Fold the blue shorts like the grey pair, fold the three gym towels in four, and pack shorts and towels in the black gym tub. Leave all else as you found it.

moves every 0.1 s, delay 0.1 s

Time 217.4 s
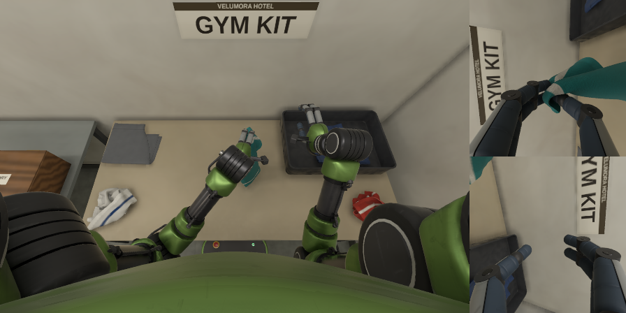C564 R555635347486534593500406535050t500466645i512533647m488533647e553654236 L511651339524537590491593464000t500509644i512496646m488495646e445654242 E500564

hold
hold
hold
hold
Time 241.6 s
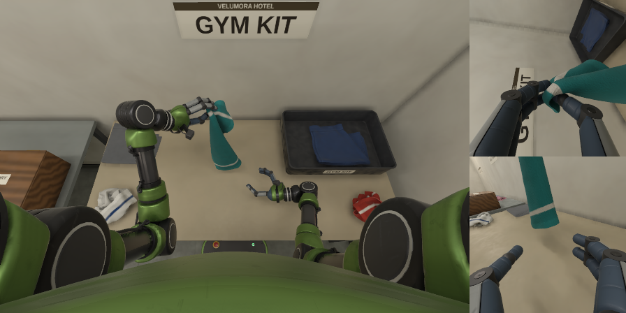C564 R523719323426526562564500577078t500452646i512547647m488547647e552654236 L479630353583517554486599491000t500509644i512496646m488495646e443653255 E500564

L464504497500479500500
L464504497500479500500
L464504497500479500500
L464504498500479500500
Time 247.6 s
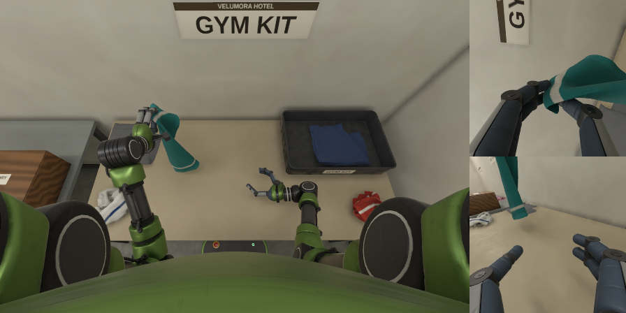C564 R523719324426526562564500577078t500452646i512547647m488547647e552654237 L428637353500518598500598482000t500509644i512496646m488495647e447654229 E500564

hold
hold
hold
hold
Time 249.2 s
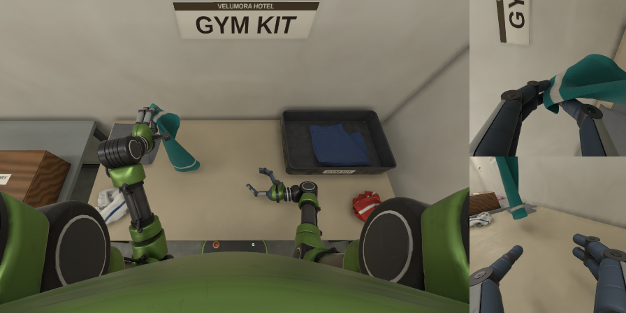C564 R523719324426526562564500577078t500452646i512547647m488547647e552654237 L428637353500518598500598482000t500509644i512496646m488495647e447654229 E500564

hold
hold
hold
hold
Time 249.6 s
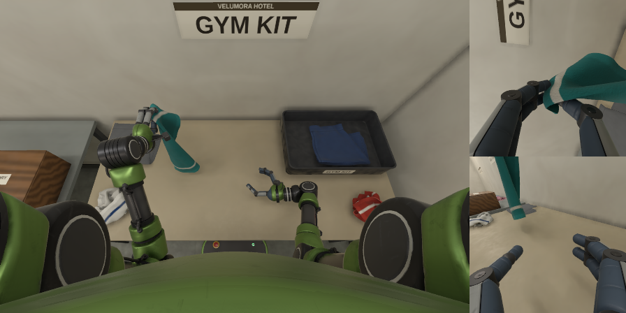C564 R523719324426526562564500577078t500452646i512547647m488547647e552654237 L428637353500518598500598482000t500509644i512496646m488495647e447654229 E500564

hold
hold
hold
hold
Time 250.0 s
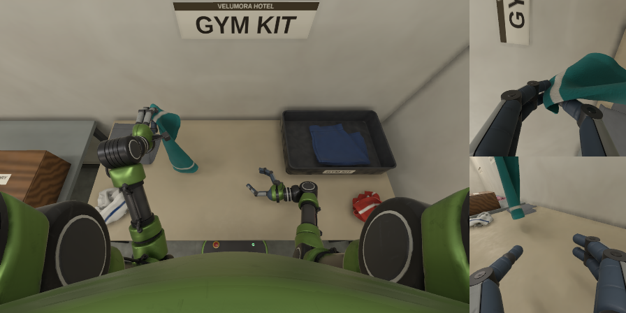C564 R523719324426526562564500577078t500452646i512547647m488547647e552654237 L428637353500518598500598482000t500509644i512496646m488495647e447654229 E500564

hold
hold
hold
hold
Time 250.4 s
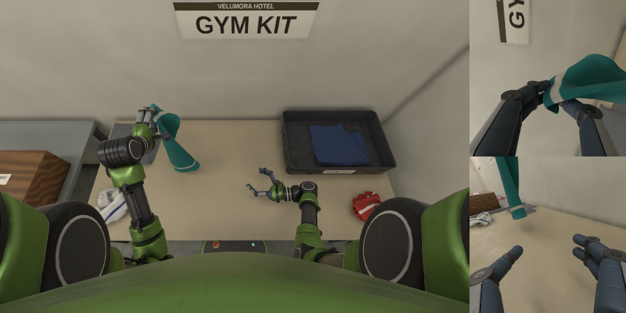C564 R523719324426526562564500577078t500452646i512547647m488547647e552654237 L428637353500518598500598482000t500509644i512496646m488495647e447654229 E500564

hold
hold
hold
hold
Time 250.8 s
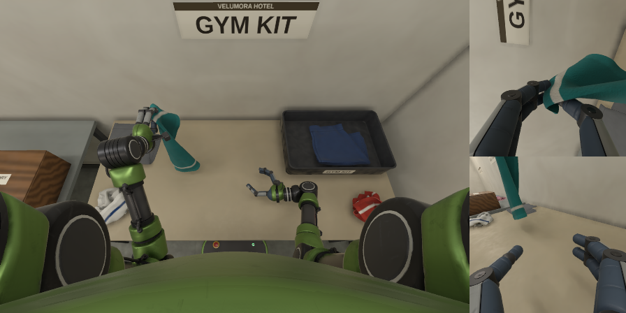C564 R523719324426526562564500577078t500452646i512547647m488547647e552654237 L428637353500518598500598482000t500509644i512496646m488495647e447654229 E500564

hold
hold
hold
R497499501500498500500 L502498498500501500500
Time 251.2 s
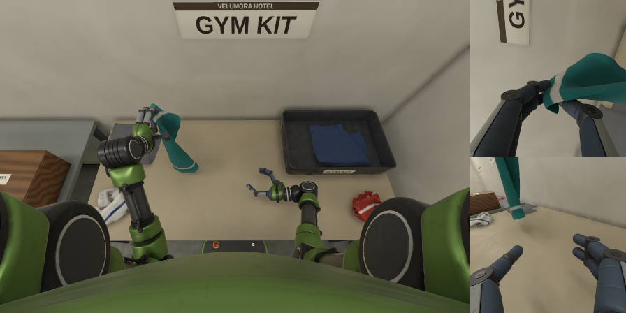C564 R523719324426526562564500577078t500452646i512547647m488547647e552654237 L428637353500518598500598482000t500509644i512496646m488495647e447654229 E500564

R494499503500496499500 L504497498500502500500
R489498507499493499500 L508494497501504500500
R486497510499491498500 L511493497501505500500
R482496513499489498500 L514492496500506500500
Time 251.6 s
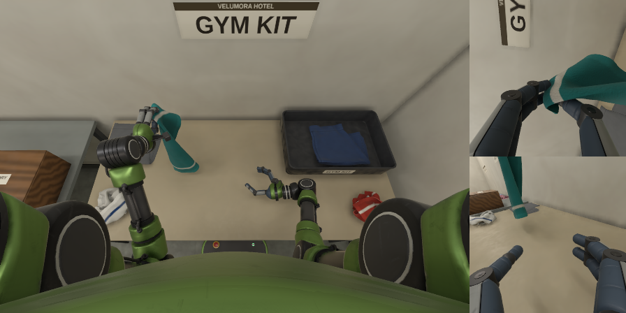C564 R521719325423527557560500580078t500452646i512547647m488547647e553654239 L430636353503517598500598483000t500509644i512496646m488495647e447654230 E500564

R480496514499488498500 L515491496500507500500
R479496514499487498500 L516490496500508500500
R478496515499487498500 L516490496500508500500
R478496514499487497500 L516490496500508500500
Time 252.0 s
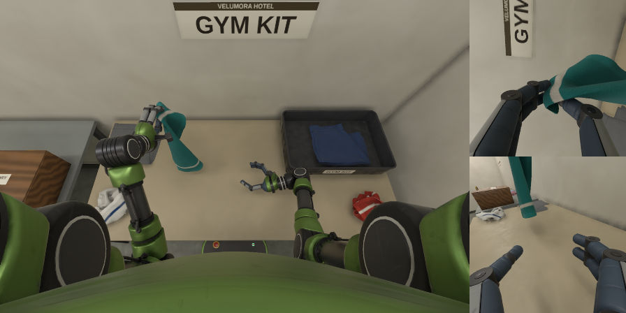C564 R515718329417530547549500587078t500452646i512547647m488547647e555654247 L435633352509517598498598483000t500509644i512496646m488495647e447654230 E500564

R478496515499487497500 L516490495500508500500
R478496514499487497500 L516491496500508500500
R478496515499487498500 L516491496501508500500
R478496515499487498500 L516490496501508500500
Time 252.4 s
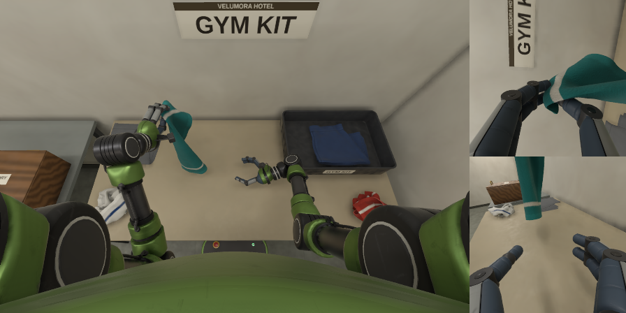C564 R506717335411533532534500594078t500452646i512547647m488547647e556653259 L441630351520518596497598483000t500509644i512496646m488495647e446654232 E500564

R479496515499487498500 L515490496500508500500
R480496514499488498500 L515490496500508500500
R481496512499488498500 L513492496500507500500
R485496510500491498500 L511493496500506500500
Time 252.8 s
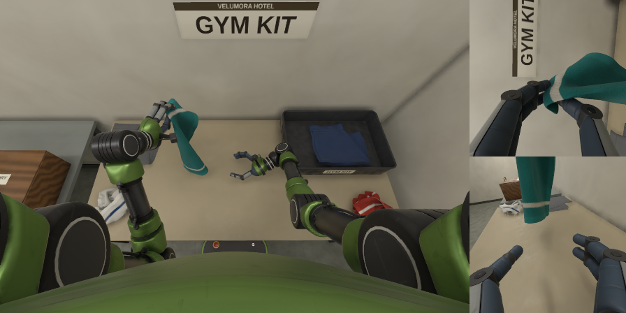C564 R499716339408536518519500598078t500452646i512547647m488547647e554649273 L447627350528517594495598483000t500509644i512496646m488495647e446654234 E500564

R489497507500493498500 L508495497500504500500
R494498503 L505496498
L503498498
hold
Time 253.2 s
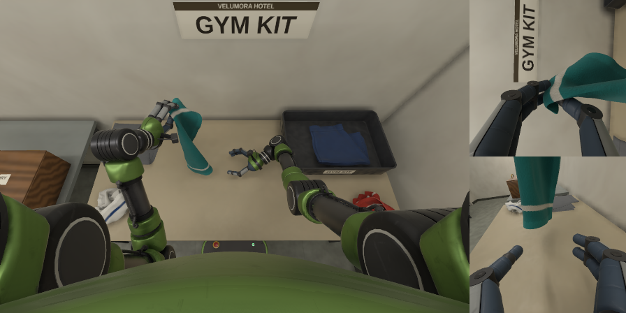C564 R495715342408537511511500599078t500452646i512547647m488547647e552645282 L449625349533517593494598484000t500509644i512496646m488495647e445654235 E500564

R500499499
hold
hold
hold
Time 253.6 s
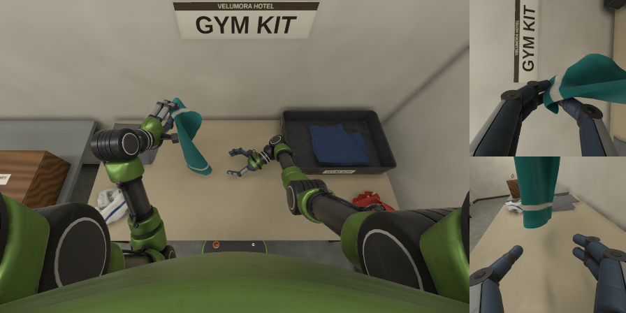C564 R495715342408537511511500599078t500452646i512547647m488547647e552645282 L449625349533517593494598484000t500509644i512496646m488495647e445654235 E500564

hold
R501500499
hold
hold
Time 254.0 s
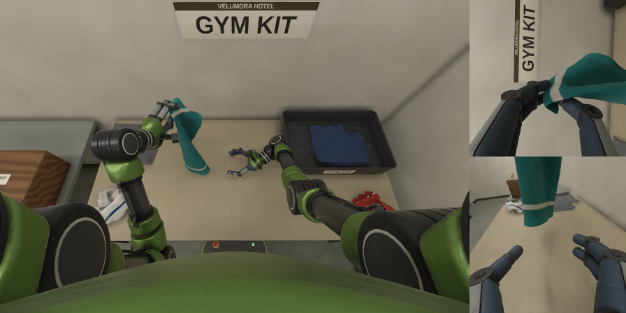C564 R495715342408537511511500599078t500452646i512547647m488547647e552645282 L449625349533517593494598484000t500509644i512496646m488495647e445654235 E500564

hold
hold
hold
hold
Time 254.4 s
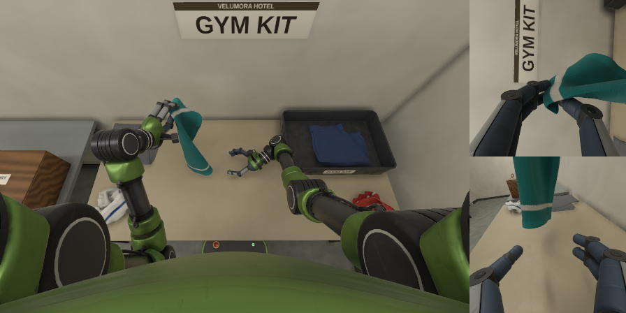C564 R495715342408537511511500599078t500452646i512547647m488547647e552645283 L449625349533517593494598484000t500509644i512496646m488495647e445654235 E500564

hold
hold
hold
hold
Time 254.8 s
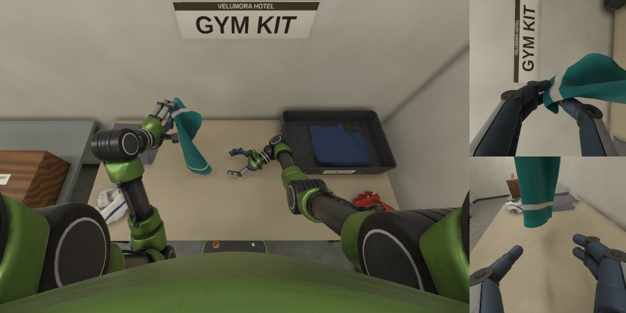C564 R495715342408537511511500599078t500452646i512547647m488547647e552645283 L449625349533517593494598484000t500509644i512496646m488495647e445654235 E500564

hold
hold
hold
hold
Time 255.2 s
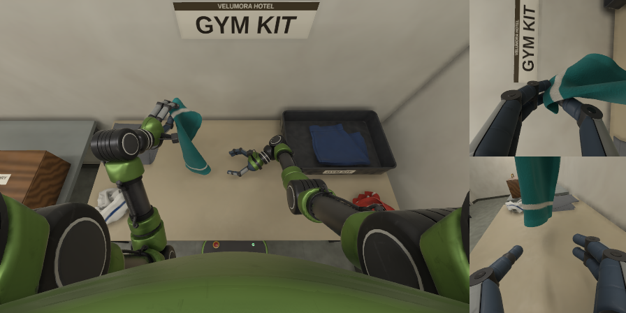C564 R495715342408537511511500599078t500452646i512547647m488547647e552645283 L449625349533517593494598484000t500509644i512496646m488495647e445654235 E500564

hold
hold
hold
hold
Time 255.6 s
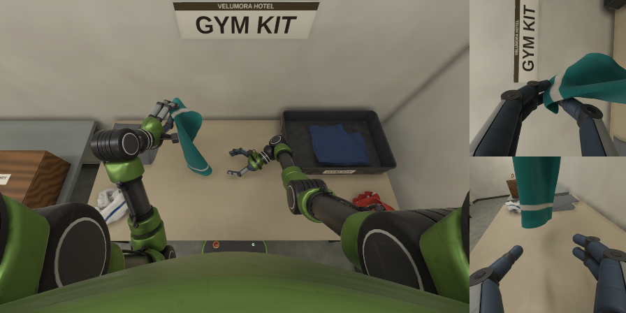C564 R495715342408537511511500599078t500452646i512547647m488547647e552645283 L449625349533517593494598484000t500509644i512496646m488495647e445654235 E500564

hold
hold
hold
hold
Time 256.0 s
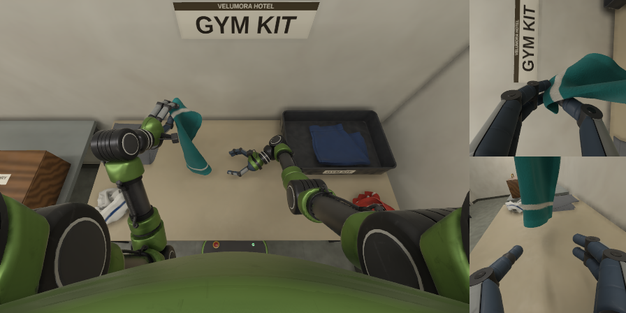C564 R495715342408537511511500599078t500452646i512547647m488547647e552645283 L449625349533517593494598484000t500509644i512496646m488495647e445654235 E500564

hold
hold
hold
hold
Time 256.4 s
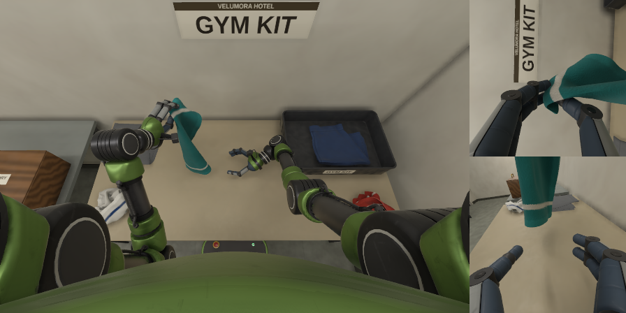C564 R495715342408537511511500599078t500452646i512547647m488547647e552645283 L449625349533517593494598484000t500509644i512496646m488495647e445654235 E500564

hold
hold
hold
hold
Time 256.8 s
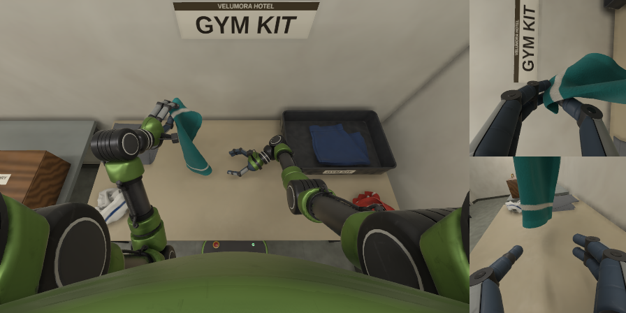C564 R495715342408537511511500599078t500452646i512547647m488547647e552645283 L449625349533517593494598484000t500509644i512496646m488495647e445654235 E500564

hold
hold
hold
hold
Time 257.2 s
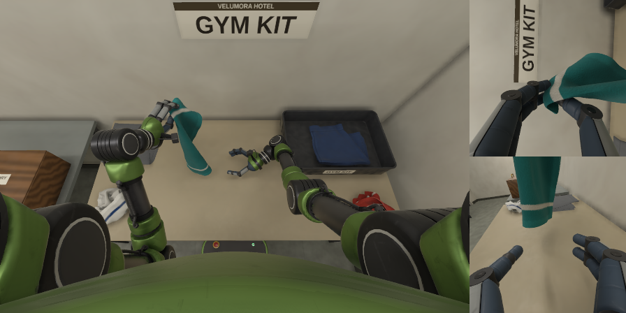C564 R495715342408537511511500599078t500452646i512547647m488547647e552645283 L449625349533517593494598484000t500509644i512496646m488495647e445654235 E500564

hold
hold
hold
hold
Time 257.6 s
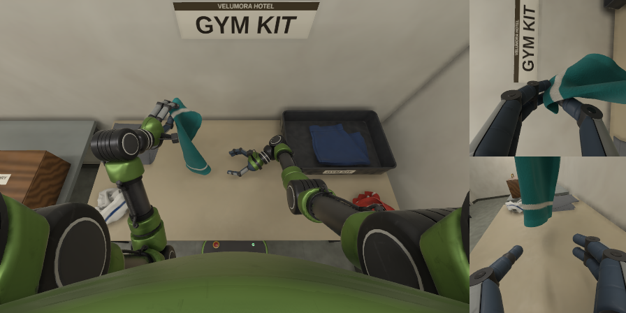C564 R495715342408537511511500599078t500452646i512547647m488547647e552645283 L449625349533517593494598484000t500509644i512496646m488495647e445654235 E500564

hold
hold
hold
hold
hold
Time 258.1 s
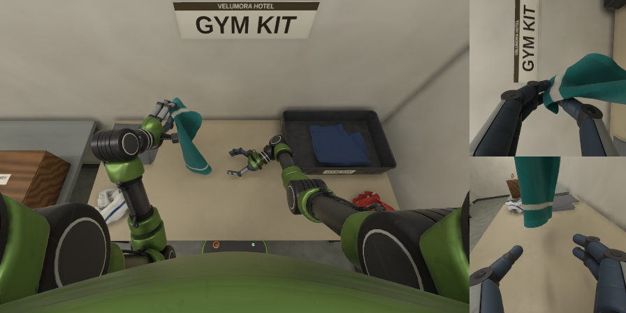C564 R495715342408537511511500599078t500452646i512547647m488547647e552645283 L449625349533517593494598484000t500509644i512496646m488495647e445654235 E500564

hold
hold
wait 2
Rt500499500i500501500m500501500
R499499496500501500500t500492500i500509500m500509500
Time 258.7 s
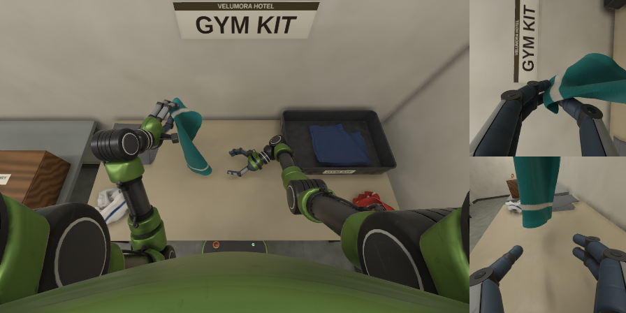C564 R495715342408537511511500599078t500452646i512547647m488547647e552645283 L449625349533517593494598484000t500509644i512496646m488495647e445654235 E500564

R497499492500503500500
R495499487500505500500
R492499484501507501500
R489498481501508501500
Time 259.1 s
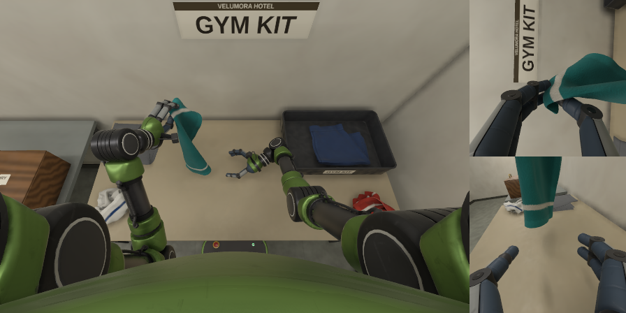C564 R494715340408538513514500599093t500445646i512555647m488555647e552647278 L449625349533517593494598484000t500509644i512496646m488495647e445654235 E500564

R486498480501510502500
R485498482500511501500
R484499484500511502500
R483499487500511501500
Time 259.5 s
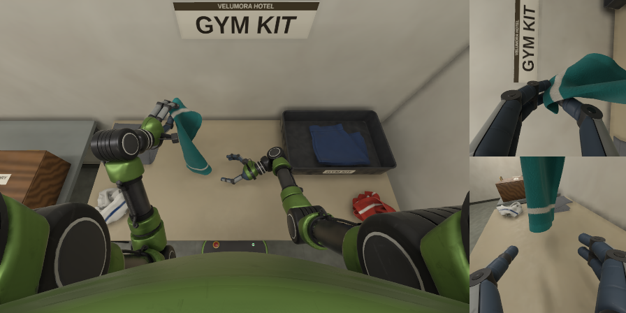C564 R489715334410537525527500596094t500444646i512556647m488556647e552652264 L449625349533517593494598484000t500509644i512496646m488495647e445654236 E500564

R482499489501511502500
R480499491501511501500
R480500493501511502500
R479500496501510502500
